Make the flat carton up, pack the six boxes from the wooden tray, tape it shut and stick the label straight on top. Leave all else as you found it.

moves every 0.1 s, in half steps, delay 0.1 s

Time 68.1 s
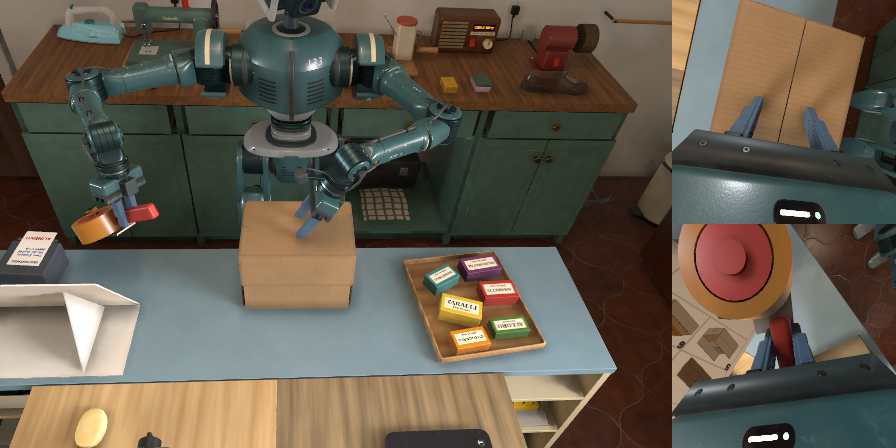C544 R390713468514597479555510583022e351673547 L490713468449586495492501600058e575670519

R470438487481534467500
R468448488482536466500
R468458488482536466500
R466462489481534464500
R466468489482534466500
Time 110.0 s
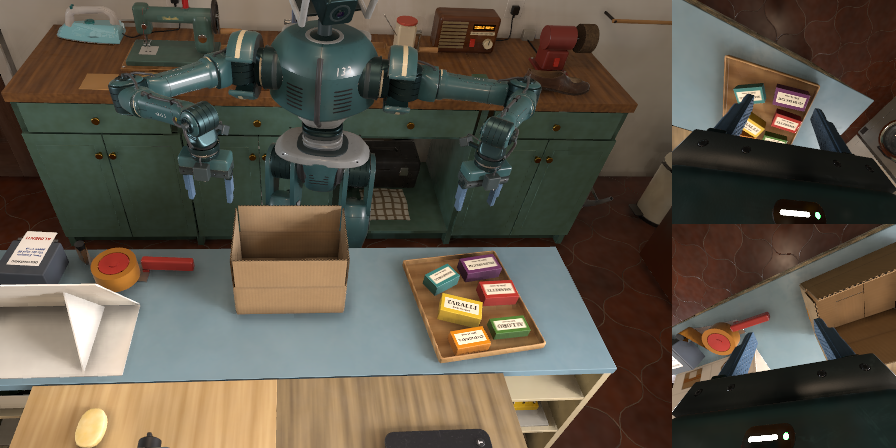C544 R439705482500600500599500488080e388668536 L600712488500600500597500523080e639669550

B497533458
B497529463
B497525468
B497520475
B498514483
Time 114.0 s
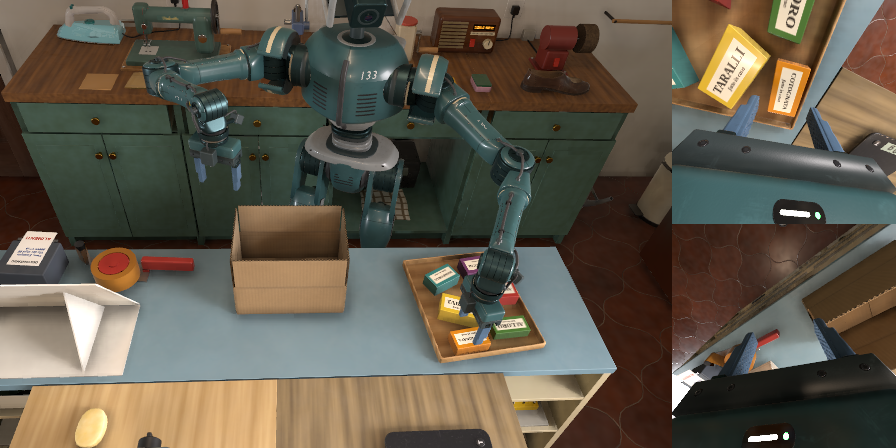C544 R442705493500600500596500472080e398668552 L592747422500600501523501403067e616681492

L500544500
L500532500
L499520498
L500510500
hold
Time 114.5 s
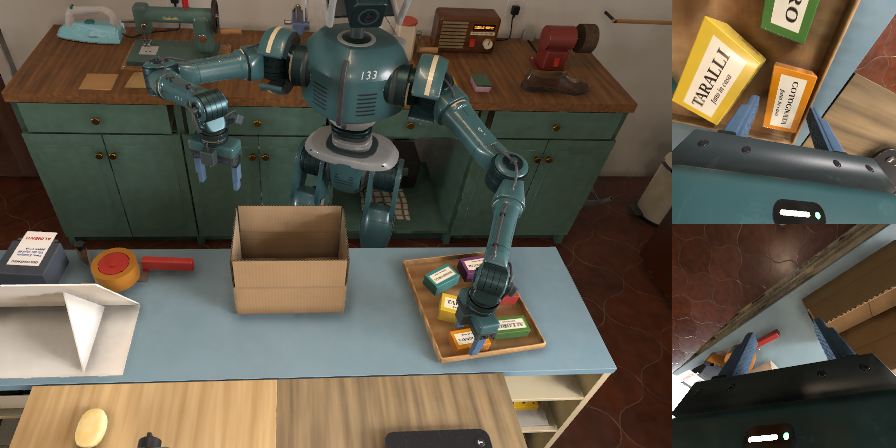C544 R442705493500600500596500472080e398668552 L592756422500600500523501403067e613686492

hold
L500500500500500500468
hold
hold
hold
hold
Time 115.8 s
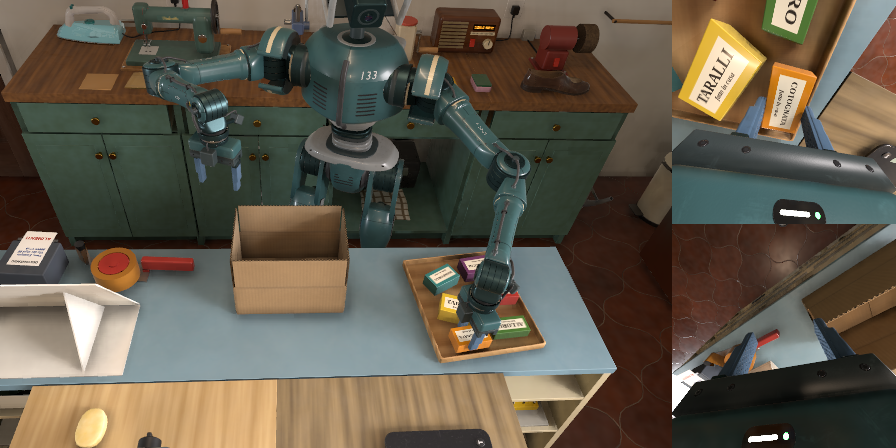C544 R442705493500600500596500472080e398668552 L592753422500600500523500403049e614685492

L464416514500486500500
L443414523500478500500
L424414531500470500500
L415416535500464500500
L412422534500458500500
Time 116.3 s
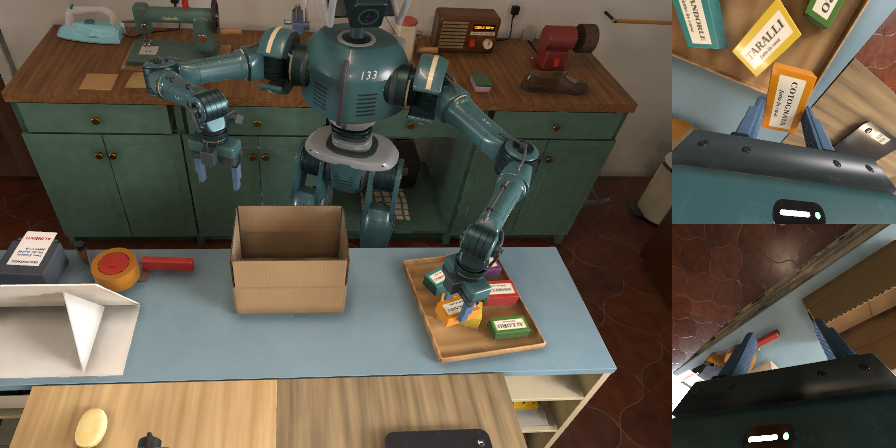C544 R442705493500600500596500472080e398668552 L578731427500600500541500409049e617676492

L414434533502452499500
L418444533501446502500
L420450531501442502500e470478484
L423452532500438500500e466474484
L420452531500438500500
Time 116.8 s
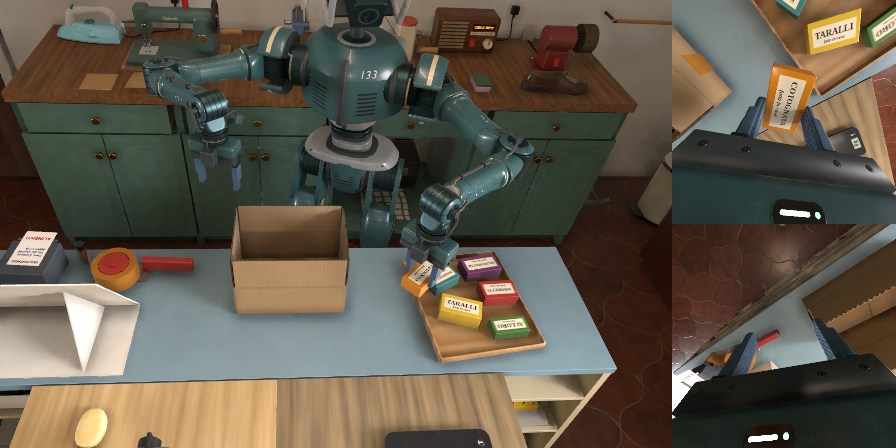C544 R442705493500600500596500472080e398668552 L557715435500600500578500437049e611671489

L420454531500440500500
L419454530501442502500
L413464531500450500500
L401474532500460500500
L388486531500472500500
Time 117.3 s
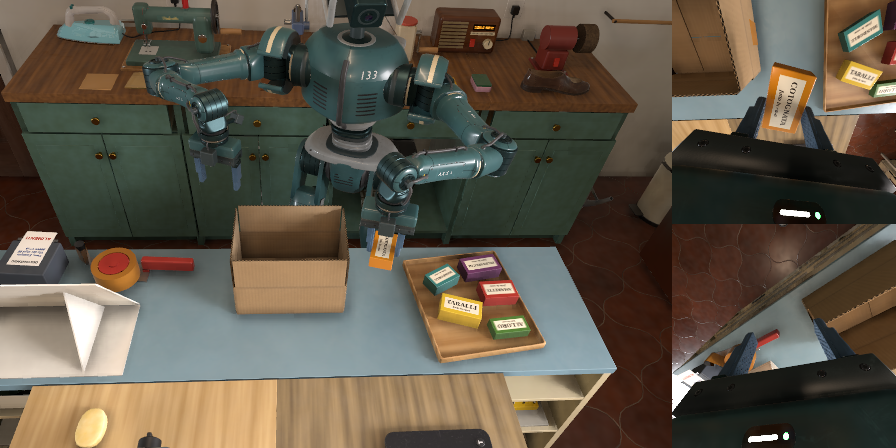C544 R442705493500600500596500472080e398668552 L535705444500600500598500483049e598666484

L380494529501480502500e410486488
L378500530501484502500
L378500530500486500500
L381500531498486501500
L389498528498488501500
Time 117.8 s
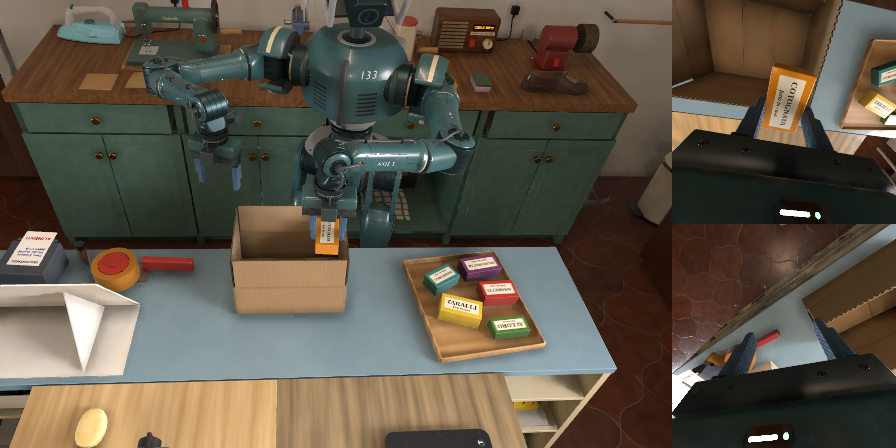C544 R442705493500600500596500472080e398668552 L504704451500600501600500500049e574663481

L416498522498490501500
L445498515500494500500
L474498505
L491498501
hold
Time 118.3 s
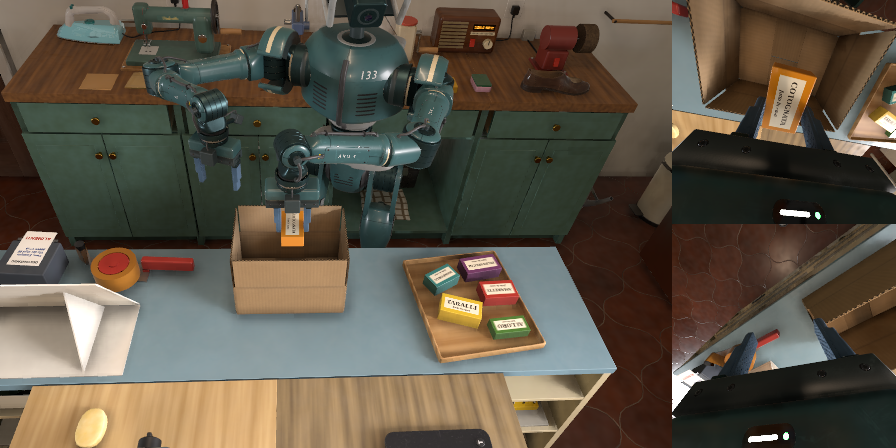C544 R442705493500600500596500472080e398668552 L487703455500600500600500506049e555663484

hold
L496506501
L493514500
L490532499e497510502
L490552499e497518499
L493578500
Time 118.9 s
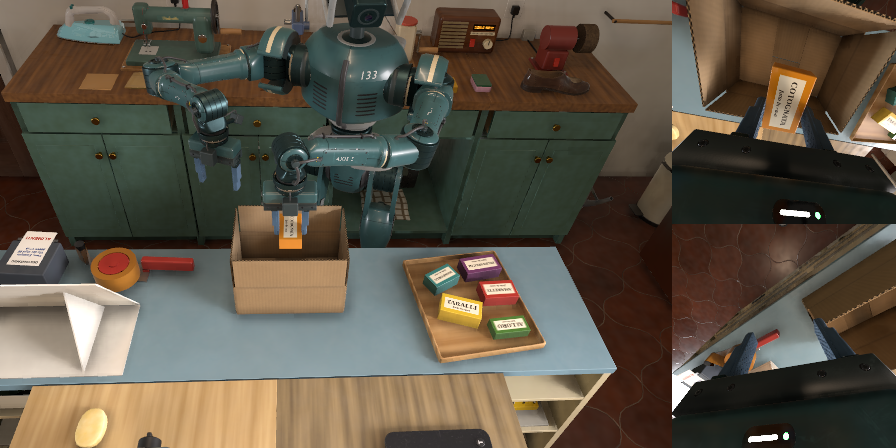C544 R442705493500600500596500472080e398668552 L486708455500600500600500506049e554665484

L497594499
L500606500
L500606500
L500606500
L500604500e494546506
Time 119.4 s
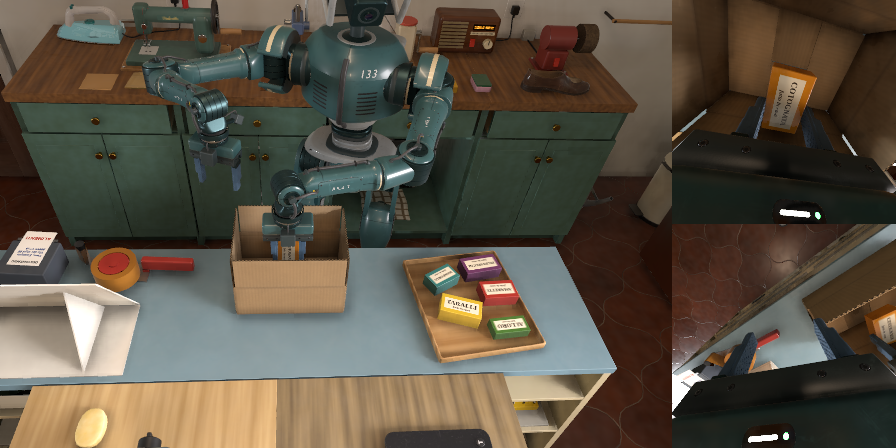C544 R442705493500600500596500472080e398668552 L485734455500600501600500506049e554679484

L500594500
L500578500
L500554500
L500536500
L500520500
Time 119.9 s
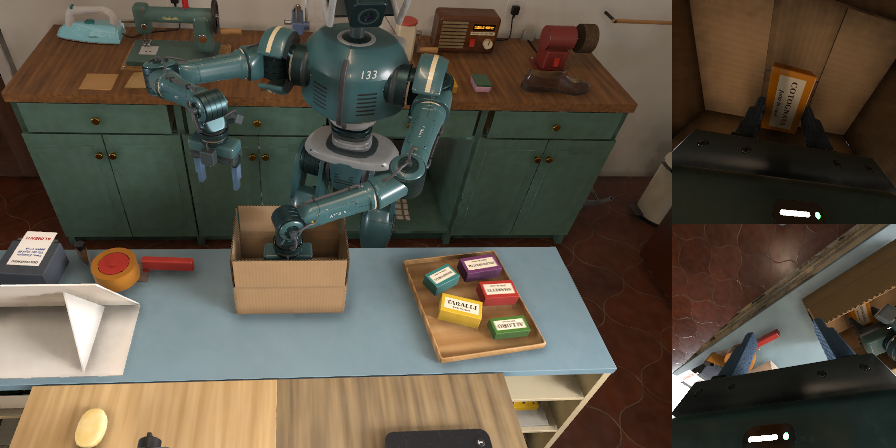C544 R442705493500600500596500472080e398668552 L485754455500600501600500506049e553687486

L500510500500502500514
L500504500500500500506
hold
hold
hold
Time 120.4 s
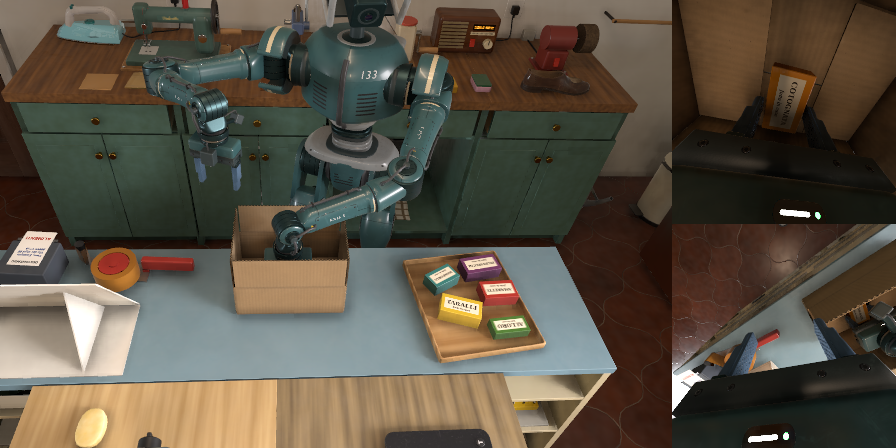C544 R442705493500600500596500472080e398668552 L485757455500600501600500506055e552689487

hold
L500490500
L500478500
L500454500
L500430500
L500406500
L500390500e511444491
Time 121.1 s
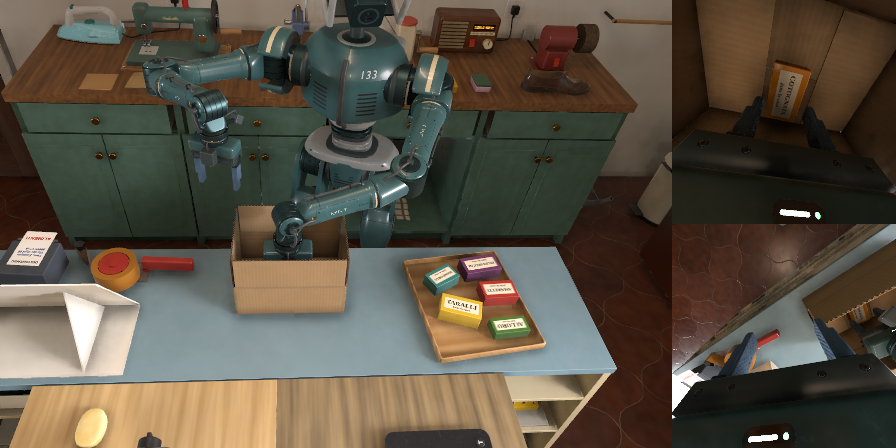C544 R442705493500600500596500472080e398668552 L485748455500600501600500506055e553685485

L500382500e504436492
L501382502500502500500e504436495
L509390503e507444496
L524402503500504500517e523450495
L553430508500508500500
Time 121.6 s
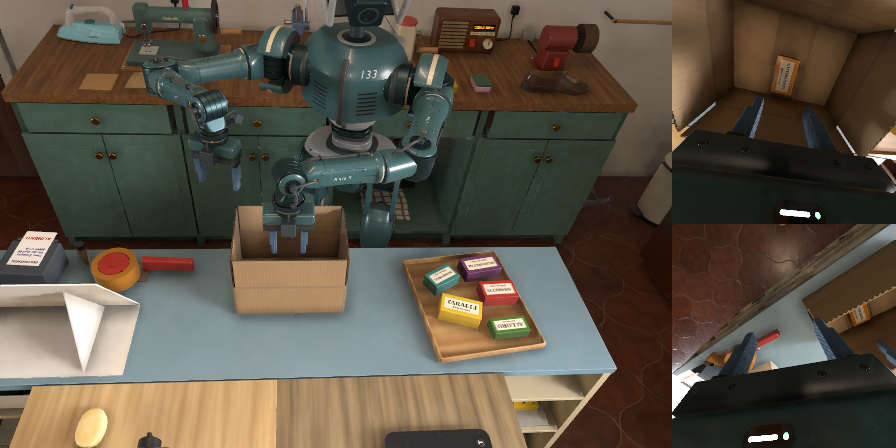C544 R442705493500600500596500472080e398668552 L486716456500600500600500505055e557667483

L585460513500512500500
L613484514502516499500
L626496517502518499500
L631502521502520499500
L630504522500520500500e629508518
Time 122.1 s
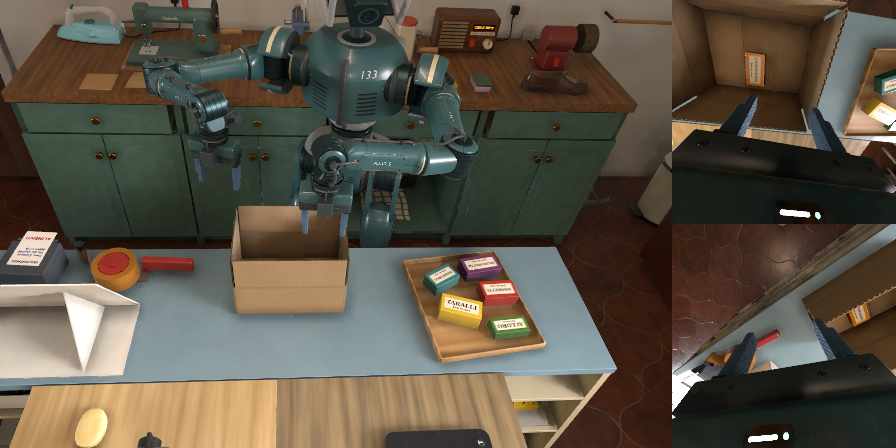C544 R442705493500600500596500472080e398668552 L512708459500600500600500492072e586667481

L630508522502526499500e624506528
L629510520502534499500e619506539
L625518523502544499500
L624522524501552497500
L623524526501556497500
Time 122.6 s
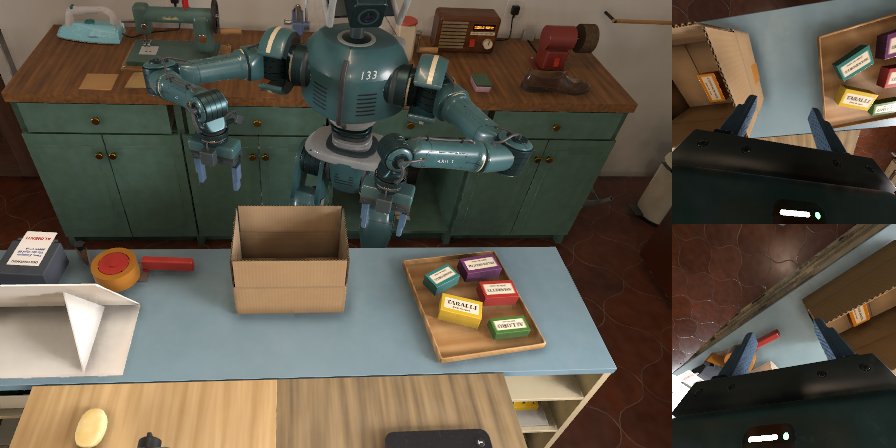C544 R442705493500600500596500472080e398668552 L542710465499600500594501467072e612669490

L623526526502558499500
L622526525502558499500
L622526525502558499500
L619524524501556497500
L618526525499554498500
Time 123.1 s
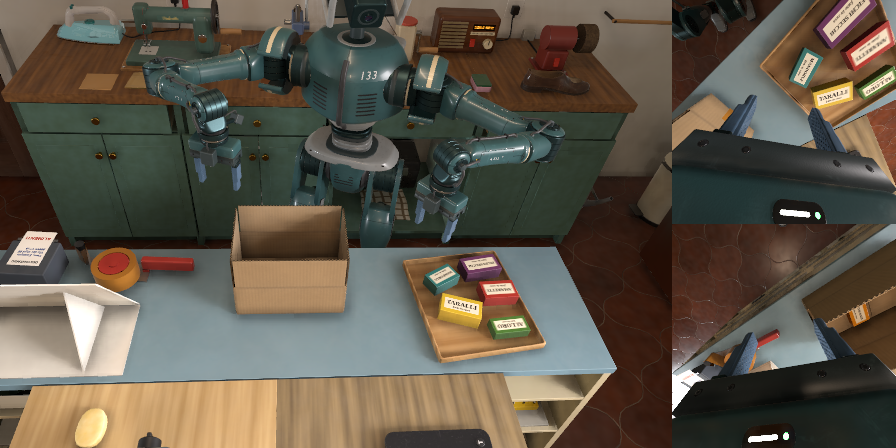C544 R442705493500600500596500472080e398668552 L574716472499600500565501424072e637672511

L609536524500548500500
L598548521502540499500
L585556516502530499500
L572558515501522497500
L553548511499516498500
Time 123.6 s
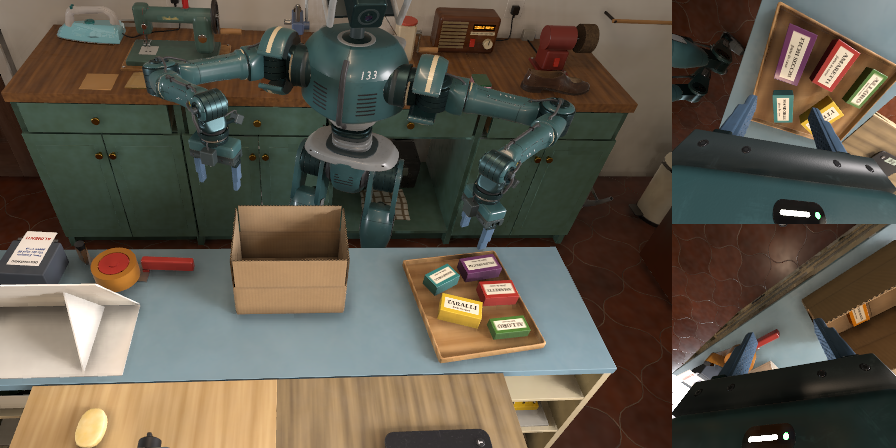C544 R442705493500600500596500472080e398668552 L600726477499600500531501405072e650670534

L533532507500510500500
L516514502500504500500
L506506501
hold
hold
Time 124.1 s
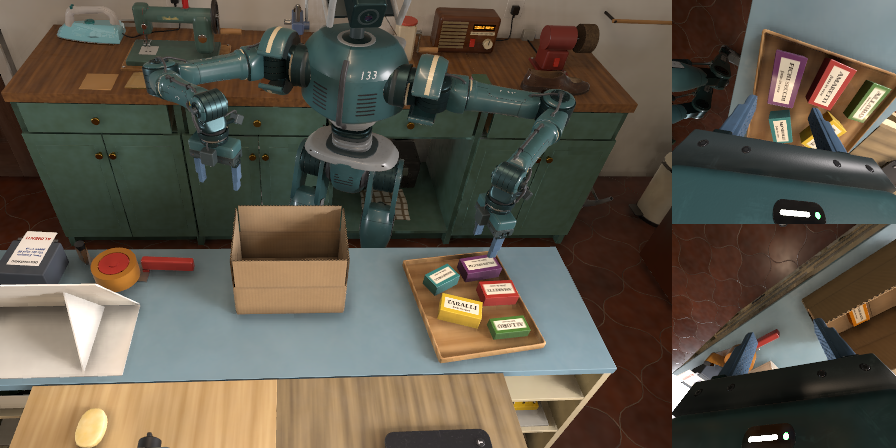C544 R442705493500600500596500472080e398668552 L609734479500600500524500403072e652669540

hold
L500510500
L503522501
L503542501
L504558499
L504564499
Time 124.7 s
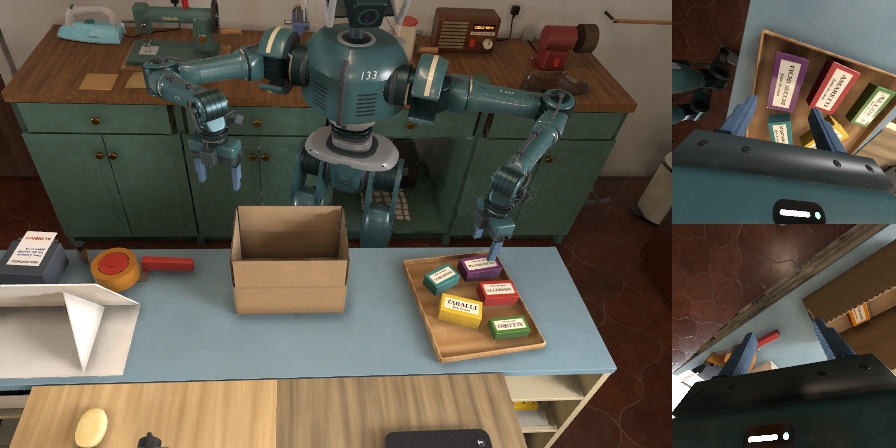C544 R442705493500600500596500472080e398668552 L609740479500600500524500403072e651669539

L502560499
L500554500
L501546502
L500532500
L500520500
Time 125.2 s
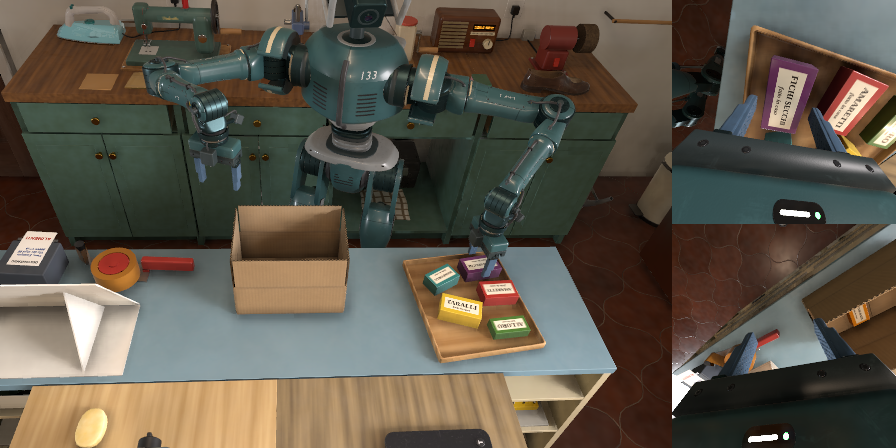C544 R442705493500600500596500472080e398668552 L610754479500600500524500403072e651671536

L500510500
hold
hold
L500498500500500500468
hold
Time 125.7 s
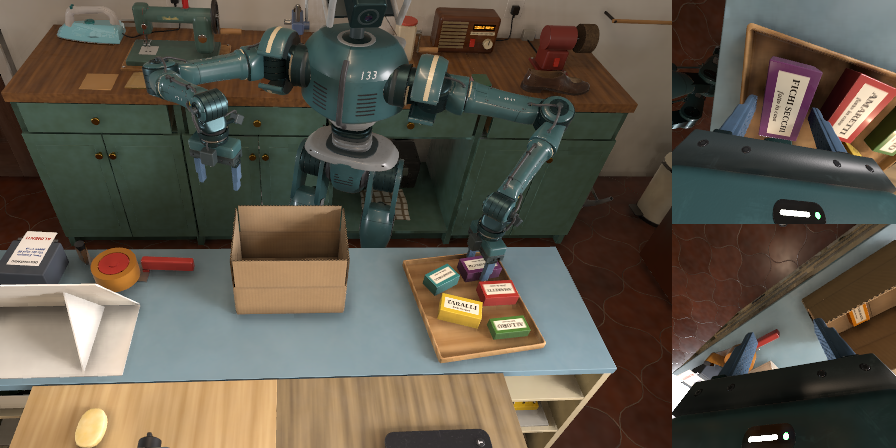C544 R442705493500600500596500472080e398668552 L609756479500600500524500403072e650671535

hold
hold
hold
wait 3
L500488500
L500474500
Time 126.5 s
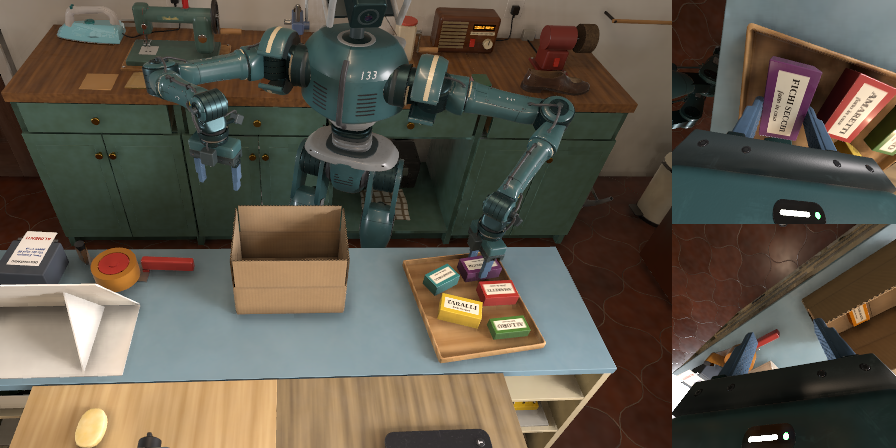C544 R442705493500600500596500472080e398668552 L610756479500600500524500403055e650671536

L499448498500498500500
L497426499
L490406499500496500500
L484394498500492500500
L478384496500488500500
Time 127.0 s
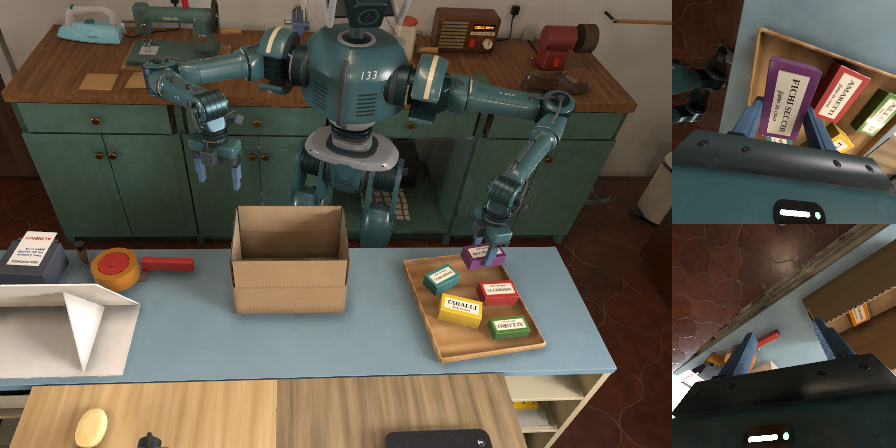C544 R442705493500600500596500472080e398668552 L609741479500600500526500403055e651669539

L475380495500486500500
L466386496500486500500
L457398493501484502500
L432426488501478502500e475504430
L409454481500472500500
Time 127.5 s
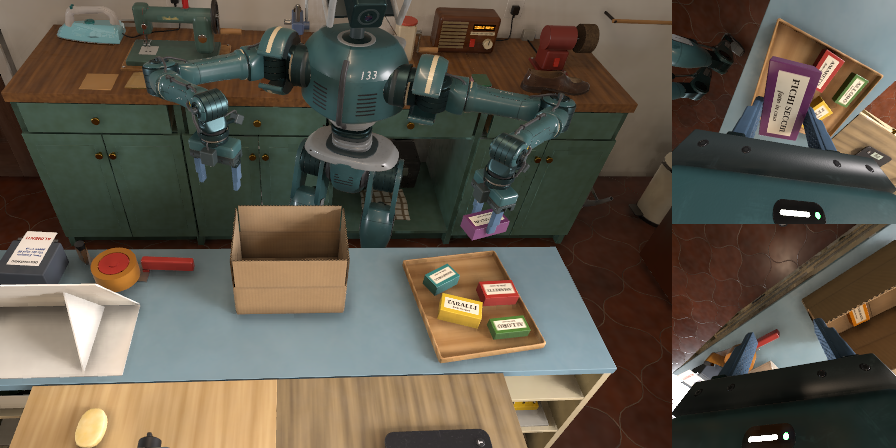C544 R442705493500600500596500472080e398668552 L601712478500600500537500407055e650669534

L387478479500468500500
L376492476500464500500
L372496477500464500500
L372496477500464500500
L372496477498464501500
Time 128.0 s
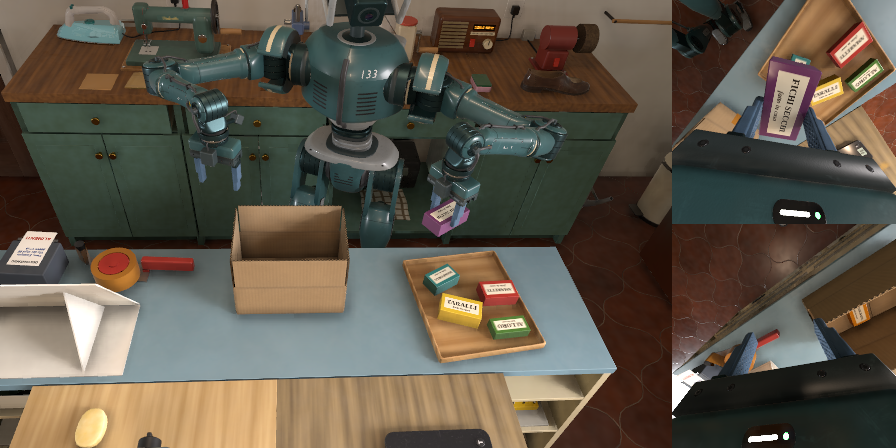C544 R442705493500600500596500472080e398668552 L573706472500600500562500422055e635673508

L372496477499464503500
L375496477499466503500
L375496477500466500500
L372496477500466500500
L372496477498466501500
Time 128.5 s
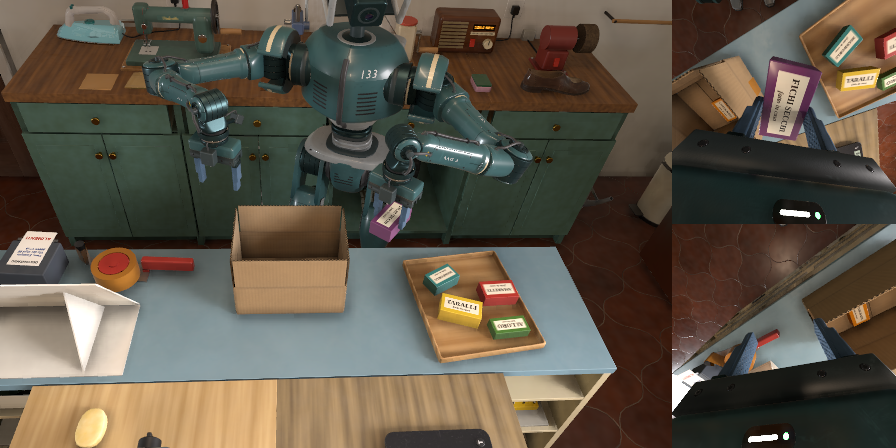C544 R442705493500600500596500472080e398668552 L540705466500600501584500445055e607674487

L374496476498464501500
L375496477499464503500
Re500502500 L374496476499462503500e391432495
L375496477498462501500e389432506
L384494476497462502500e383458515
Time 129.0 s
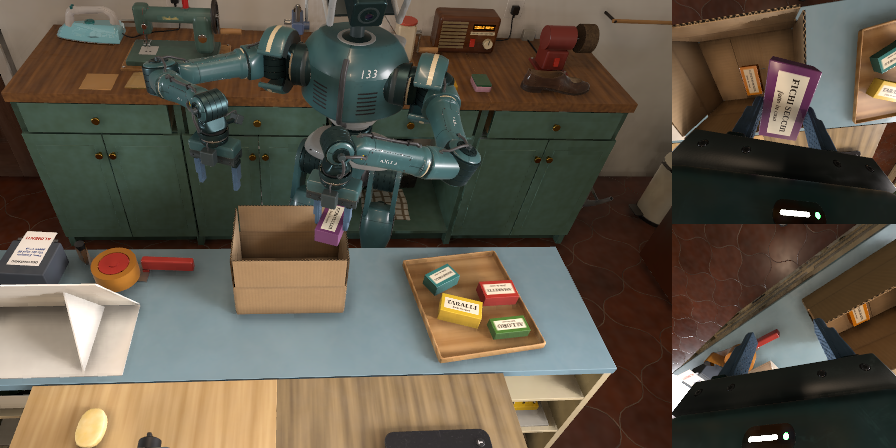C544 R442705493500600500596500472080e398668552 L503704459501600501598499478055e570664481

L394500481499464503500
L424496483498470501500
L455498489498478501500
L480500492498488501500
L494500494
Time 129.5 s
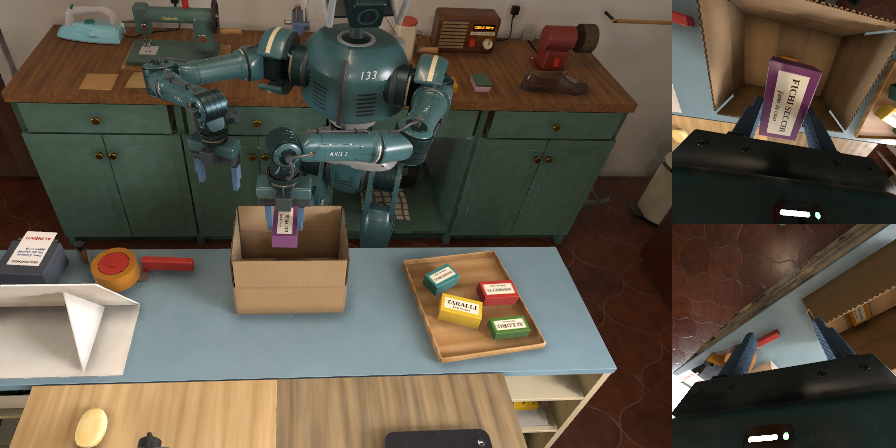C544 R442705493500600500596500472080e399668552 L483703456500600500600500503055e550662486

hold
hold
B500499500
B502495500
B505487500
L497500499 B508479501
